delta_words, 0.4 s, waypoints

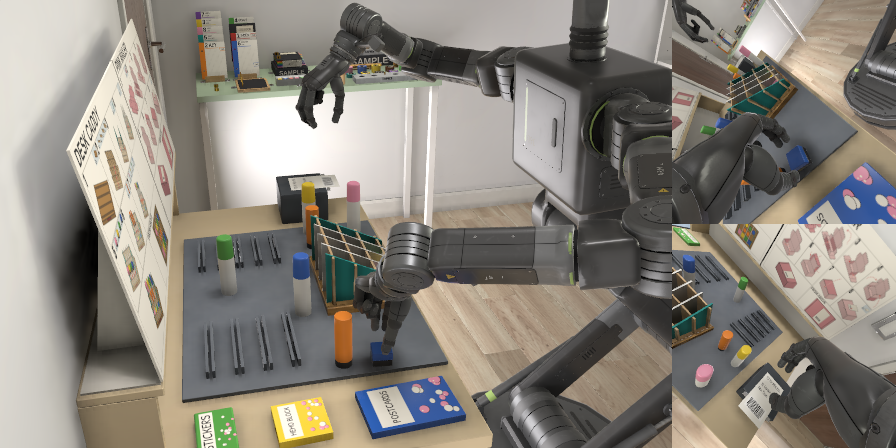R -36 436 1429, 0 100 0, -90 0 -44, 40, tips 15 19 124, 24 74 126, 6 74 125, -10 40 66, -22 39 60. L 63 616 869, -17 99 -2, 8 0 -100, 45, tips 15 -17 124, 24 -77 125, 6 -77 125, -10 -40 66, -21 -39 60. Base. Camera 676, -1 44 90, 100 2 0

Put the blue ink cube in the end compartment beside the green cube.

R right 0 open 1t500500500i500500500m500500500r500500500l501499500 L right 1 down 19 away 1 cw 1 open 1t500501500i499500500m500500500r500500500l501500499 B500500500
